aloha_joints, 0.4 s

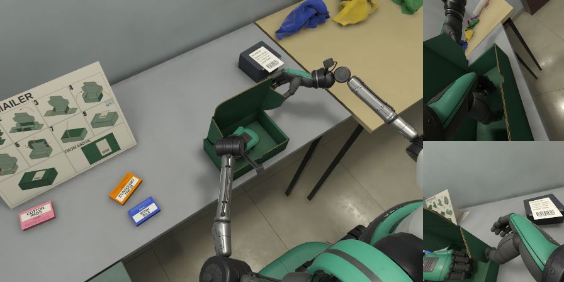R joints 35 26 -20 82 78 -51 22, 607 -96 933, -4 87 -49, 100 4 0, 42, tips 13 20 124, 21 77 125, 4 77 125, -12 78 121, -28 80 109. L joints 40 29 -43 91 62 -61 -41, 521 56 819, 15 -1 -99, -29 95 -6, 47, tips 15 -15 124, 21 -78 125, 4 -78 125, -12 -78 121, -27 -80 110. Torso joints 268. Base. Camera 124 456 1777, 44 -29 -85, -52 -85 2
[0.698, 0.514, -0.756, 1.585, 1.088, -1.070, -0.724, 0.49, 0.015, -0.015, 0.124, 0.021, -0.078, 0.125, 0.004, -0.078, 0.125, -0.012, -0.078, 0.121, -0.027, -0.080, 0.110, 0.612, 0.459, -0.350, 1.430, 1.368, -0.893, 0.385, 0.44, 0.013, 0.020, 0.124, 0.021, 0.077, 0.125, 0.004, 0.077, 0.125, -0.012, 0.078, 0.121, -0.028, 0.080, 0.109, 0.268, 0.000, 0.000, 0.000]

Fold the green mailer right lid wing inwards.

[0.674, 0.509, -0.753, 1.548, 1.116, -1.033, -0.775, 0.49, 0.017, -0.016, 0.126, 0.021, -0.078, 0.125, 0.004, -0.078, 0.125, -0.012, -0.078, 0.121, -0.027, -0.080, 0.110, 0.619, 0.422, -0.395, 1.466, 1.291, -0.866, 0.469, 0.52, 0.016, 0.012, 0.125, 0.021, 0.077, 0.125, 0.004, 0.077, 0.125, -0.012, 0.079, 0.121, -0.027, 0.081, 0.109, 0.267, 0.000, 0.000, 0.000]
